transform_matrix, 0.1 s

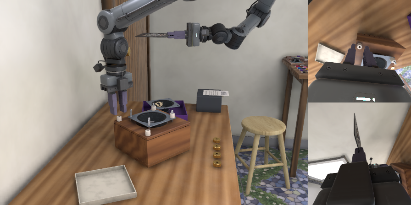R 505 -99 345, 95 32 0, 0 0 -100, 1. L 597 295 145, 0 0 -100, -59 -81 0, 26. Base. Camera 219 1211 508, 25 -91 -33, -97 -26 -2
right matrix: 0.322 0.001 0.947 0.505 -0.947 0.001 0.322 -0.099 0.000 -1.000 0.001 0.345; gripper: 0.001
left matrix: 0.809 -0.588 -0.003 0.597 -0.588 -0.809 0.000 0.295 -0.002 0.002 -1.000 0.145; gripper: 0.026
base: 0.000 0.000 0.000

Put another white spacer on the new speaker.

right matrix: 0.322 0.003 0.947 0.505 -0.947 0.001 0.322 -0.099 0.000 -1.000 0.003 0.345; gripper: 0.000
left matrix: 0.809 -0.588 -0.002 0.596 -0.588 -0.809 0.000 0.295 -0.002 0.001 -1.000 0.142
